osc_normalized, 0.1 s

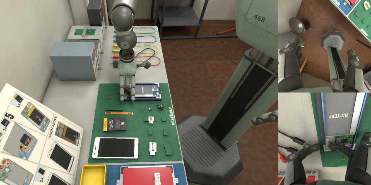R 453 -317 19, -1 0 -100, 54 84 0, 22, tips 0 -21 129, 23 101 131, 0 19 130, -23 102 129. L 366 222 255, 0 0 -100, 0 -100 0, 126, tips 0 76 145, 23 -74 147, 0 -74 147, -23 -74 147. Base. Camera 744 167 625, -38 -52 -76, -82 56 3

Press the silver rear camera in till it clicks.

[-0.001, 0.003, -0.026, 0.000, 0.000, 0.000, 0.64, 0.000, 0.000, 0.000, 0.000, 0.000, 0.000, 0.000, 0.000, 0.000, 0.000, 0.000, 0.000, 0.001, 0.004, -0.001, 0.000, 0.000, 0.000, -1.00, 0.000, 0.000, 0.000, 0.000, 0.000, 0.000, 0.000, 0.000, 0.000, 0.000, 0.000, 0.000, 0.000, 0.000, 0.000]
